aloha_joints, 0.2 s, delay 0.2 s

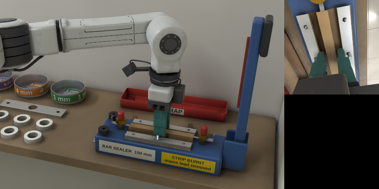R joints 4 81 84 71 -79 -93 26, 755 -390 73, 0 0 -100, -98 18 0, 23. Torso joints 303. Camera -92 -416 618, 88 8 -48, 10 -99 3
[0.078, 1.408, 1.461, 1.232, -1.380, -1.618, 0.456, 0.24, 0.303]

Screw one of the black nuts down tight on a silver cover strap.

[0.073, 1.436, 1.450, 1.243, -1.404, -1.640, 0.407, 0.35, 0.305]
